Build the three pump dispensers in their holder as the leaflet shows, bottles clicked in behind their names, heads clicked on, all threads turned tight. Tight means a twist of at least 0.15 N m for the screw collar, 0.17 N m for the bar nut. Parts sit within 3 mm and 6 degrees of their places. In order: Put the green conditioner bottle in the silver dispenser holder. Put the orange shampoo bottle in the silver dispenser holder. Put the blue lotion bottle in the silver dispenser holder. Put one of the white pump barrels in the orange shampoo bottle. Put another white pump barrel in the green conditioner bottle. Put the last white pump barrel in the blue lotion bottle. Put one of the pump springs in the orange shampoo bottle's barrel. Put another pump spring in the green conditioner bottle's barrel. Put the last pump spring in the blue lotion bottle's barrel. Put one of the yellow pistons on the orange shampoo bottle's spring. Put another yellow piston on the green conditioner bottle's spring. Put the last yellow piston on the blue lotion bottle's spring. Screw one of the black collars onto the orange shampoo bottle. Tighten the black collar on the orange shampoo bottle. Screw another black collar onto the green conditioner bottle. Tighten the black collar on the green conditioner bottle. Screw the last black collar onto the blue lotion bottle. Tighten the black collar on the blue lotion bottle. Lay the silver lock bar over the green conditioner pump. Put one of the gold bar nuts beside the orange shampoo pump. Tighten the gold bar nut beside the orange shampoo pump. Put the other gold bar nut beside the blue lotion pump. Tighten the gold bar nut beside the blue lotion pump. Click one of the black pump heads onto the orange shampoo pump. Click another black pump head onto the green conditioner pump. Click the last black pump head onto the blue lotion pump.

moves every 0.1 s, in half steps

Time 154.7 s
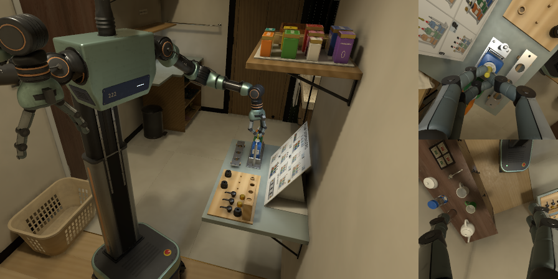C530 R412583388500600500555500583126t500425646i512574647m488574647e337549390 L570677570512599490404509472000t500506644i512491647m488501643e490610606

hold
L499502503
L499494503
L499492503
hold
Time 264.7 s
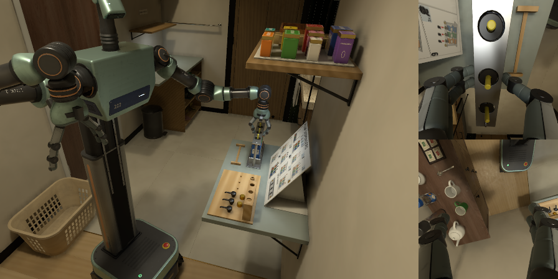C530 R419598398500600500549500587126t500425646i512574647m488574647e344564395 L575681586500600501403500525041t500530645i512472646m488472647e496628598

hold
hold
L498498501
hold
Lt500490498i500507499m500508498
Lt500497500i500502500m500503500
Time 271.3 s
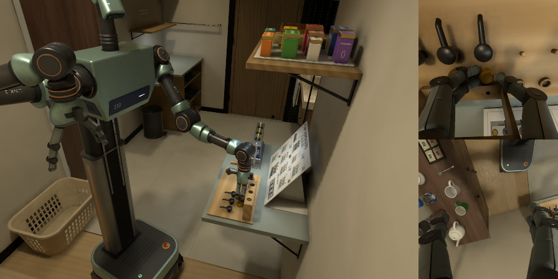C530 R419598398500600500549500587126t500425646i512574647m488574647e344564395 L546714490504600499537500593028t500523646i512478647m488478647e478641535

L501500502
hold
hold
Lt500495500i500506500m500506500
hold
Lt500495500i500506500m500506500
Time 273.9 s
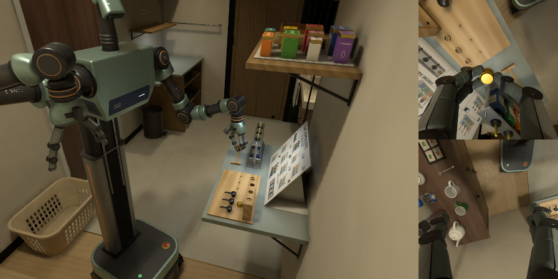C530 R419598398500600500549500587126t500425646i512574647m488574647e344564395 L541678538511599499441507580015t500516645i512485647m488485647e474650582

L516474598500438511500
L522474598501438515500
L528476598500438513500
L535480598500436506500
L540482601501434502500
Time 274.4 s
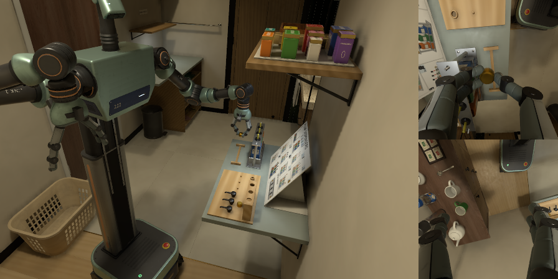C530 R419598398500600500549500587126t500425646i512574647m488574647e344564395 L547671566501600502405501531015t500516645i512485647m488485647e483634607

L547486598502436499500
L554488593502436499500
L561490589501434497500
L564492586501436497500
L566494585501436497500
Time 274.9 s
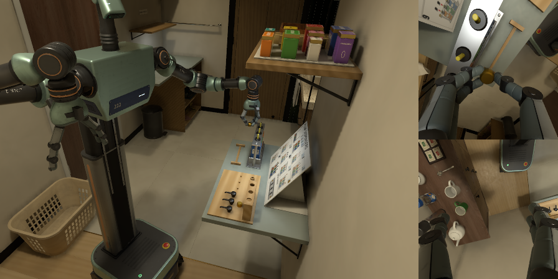C530 R419598398500600500549500587126t500425646i512574647m488574647e344564395 L562669591500600504404501473015t500516645i512485647m488485647e488622615

L568496584503436497500
L567496582503438497500
L565498581503438497500
L554504568503448497500
L541516549504462499500
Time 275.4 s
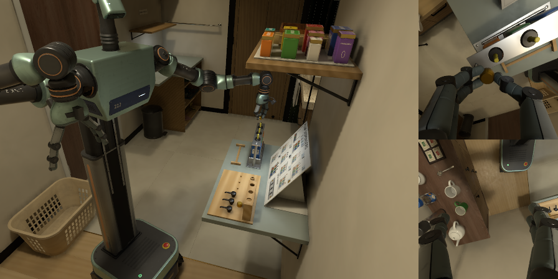C530 R419598398500600500549500587126t500425646i512574647m488574647e344564395 L578669610499600504430502429014t500516645i512485647m488485647e500616605

L525518529504480499500
L510512511
hold
hold
hold
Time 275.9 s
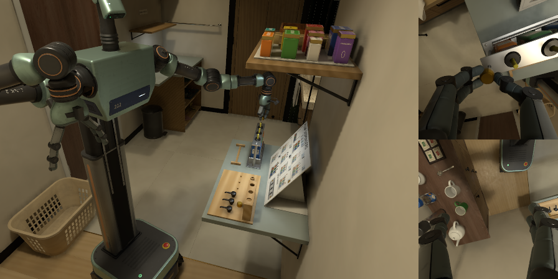C530 R419598398500600500549500587126t500425646i512574647m488574647e344564395 L583672616499600506440504420014t500516645i512485647m488485647e504613601

hold
L497498499500498500500
L494498496
hold
hold
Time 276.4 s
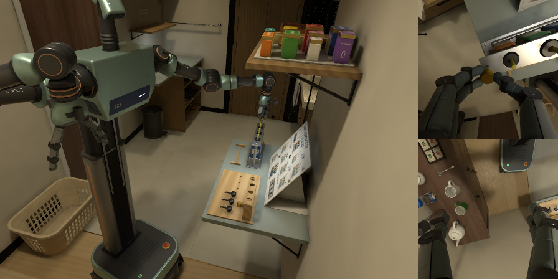C530 R419598398500600500549500587126t500425646i512574647m488574647e344564395 L582672615498600506440504420014t500516645i512485647m488485647e504614601

hold
L499514503493500498500
L499532503488500496500
L497534503
L496526501497508499500
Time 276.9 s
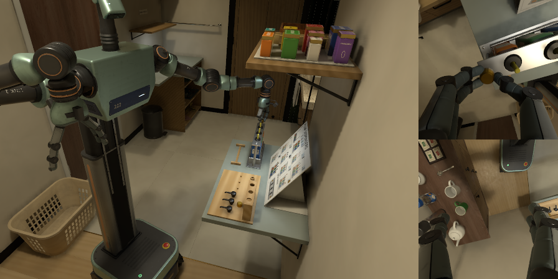C530 R419598398500600500549500587126t500425646i512574647m488574647e344564395 L582677616500600500440500420014t500516645i512485647m488485647e504614601

L497512499500544500500
L496502499500584500500
L496500499500608500500
L496500499500614500500
L496500499500614500500
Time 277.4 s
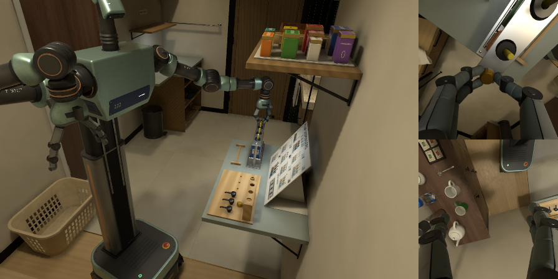C530 R419598398500600500549500587126t500425646i512574647m488574647e344564395 L582679616500600500406500467014t500516645i512485647m488485646e504614601

L496500501500612500500
L496500501500612500500
L496500501501614502500
L498500501501614502500
L498500501500610500500
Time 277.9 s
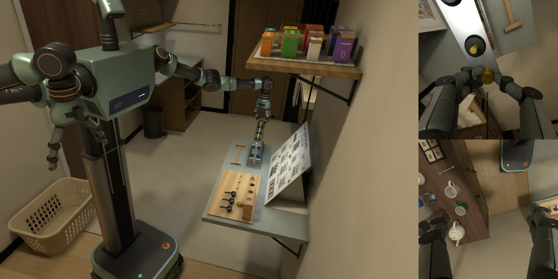C530 R419598398500600500549500587126t500425646i512574647m488574647e344564395 L582679616500600500422500563014t500516645i512485647m488485646e504614601

L498500501500612500500
L498500501500614500500
L499500498501610502500
L499500498500610500500
L499500498500612500500
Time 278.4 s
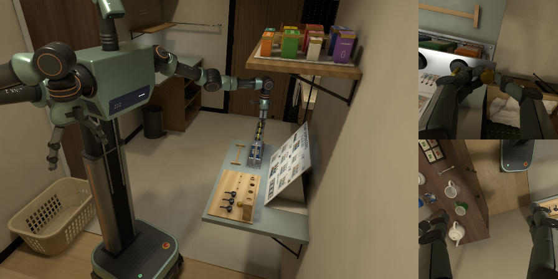C530 R419598398500600500549500587126t500425646i512574647m488574647e344564395 L583679616500600500510500599014t500517645i512485647m488485646e505613600

L499500498500614500500
L499500498500612500500
L499500498500606500500
L499500498500568500500
L497500499500526500500
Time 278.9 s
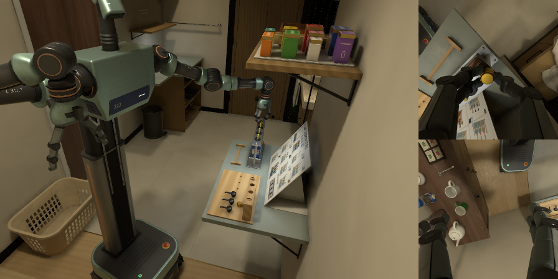C530 R419598398500600500549500587126t500425646i512574647m488574647e344564395 L583679616500600500587500549014t500517645i512485647m488485646e506612599

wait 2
Lt500489496i500509497m500508498
Lt500496499i500503499m500503499
Lt500501500i500499500m500499500
Lt500502500i500498500m500498500
Lt500503500i500497500m500497500
Lt500503500i500497500m500496500
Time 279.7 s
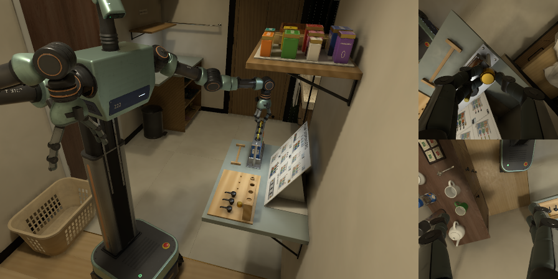C530 R419598398500600500549500587126t500425646i512574647m488574647e344564395 L583679616500600500590500544020t500520646i512483647m488483647e506612599

Li500497500
Lt500501500
L498496501499494498500i500498500
L496496501500456500500
L497496503500414500500
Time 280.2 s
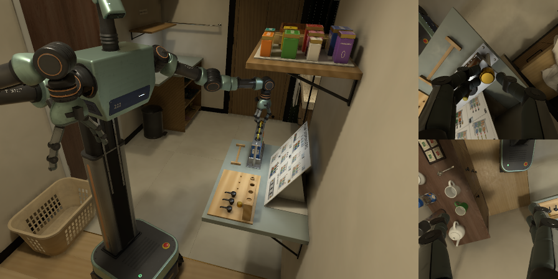C530 R419598398500600500549500587126t500425646i512574647m488574647e344564395 L583679616500600500584500554025t500522646i512480647m488480647e505612600

L496496501500390500500
L496494501500386500500m500499500
L494496500500388500500
L494496500500388500500
L494498500500390500500
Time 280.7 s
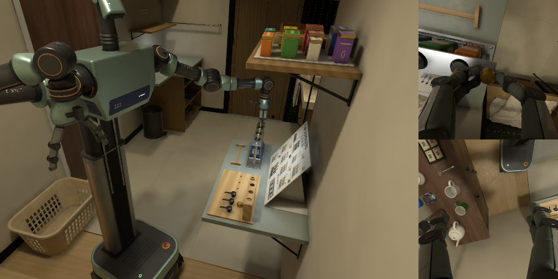C530 R419598398500600500549500587126t500425646i512574647m488574647e344564395 L582679616500600500510500600025t500522646i512479647m488480647e504613601

L496498499500388500500
L496498499500388500500
L497498497500388500500
L496498499500388500500
L497498497500388500500
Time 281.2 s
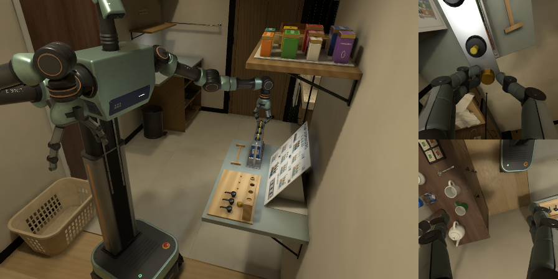C530 R419598398500600500549500587126t500425646i512574647m488574647e344564395 L582679616500600500415500553025t500522646i512480647m488479647e504614601

L497498499500388500500
L497498497500388500500
L497498499500388500500
L497498499499388498500
L497496499499388498500
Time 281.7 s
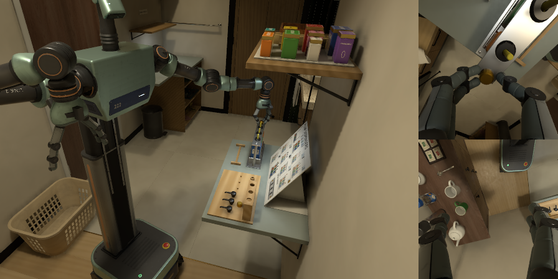C530 R419598398500600500549500587126t500425646i512574647m488574647e344564395 L582679615500600500410500457025t500522646i512480647m488479647e504614601

L497496499500388500500
L500498500500386500500
L499498498500388500500
L499498498500386500500
L500498500500386500500
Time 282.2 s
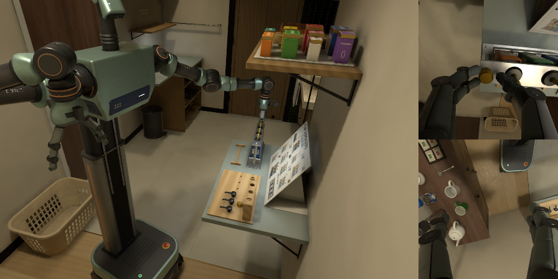C530 R419598398500600500549500587126t500425646i512574647m488574647e344564395 L582679615500600500489500401025t500522646i512479647m488479647e504614601

L501498502500388500500
L499498503500388500500
L498498501500388500500
L498498501500388500500
L499496503500388500500
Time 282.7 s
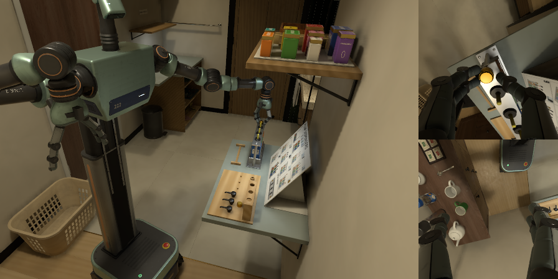C530 R419598398500600500549500587126t500425646i512574647m488574647e344564395 L583679615500600500578500438025t500522646i512479647m488479647e505613600

L499496503500396500500
L497498503500434500500
L496498501500474500500
hold
hold
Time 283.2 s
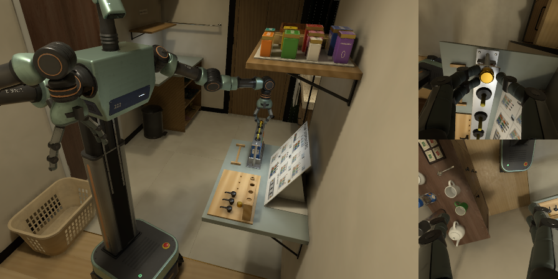C530 R419598398500600500549500587126t500425646i512574647m488574647e344564395 L583679616500600500599500483025t500522646i512479647m488479647e505612600

hold
hold
hold
L496498501
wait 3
Lt500494500i500506500m500505500
hold
Lt500494500i500506500m500505500
Lt500499500i500501500m500505500
Lt500497499i500503499m500501500
